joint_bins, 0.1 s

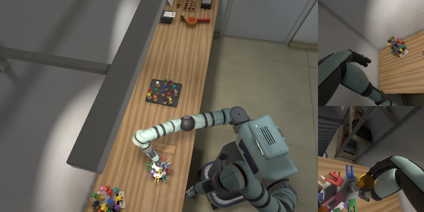R joints 98 31 -39 27 153 -140 -32, 611 -148 284, 0 0 -100, -35 94 0, 25, tips 13 22 104, 18 60 105, 4 59 105. L joints 151 46 -83 49 149 -130 85, 487 113 641, 0 0 -100, -100 0 0, 81, tips 13 10 103, 18 -89 104, 3 -90 105. Torso joints 224. Base. Camera 626 193 1498, -10 -49 -87, -95 30 -6

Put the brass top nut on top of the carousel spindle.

128 127 128 128 128 128 127 33 128 128 128 128 128 128 128 128 128 128 128 128 128 128 128 128 255 128 128 128 128 128 128 128 128 128 128 128 128 128
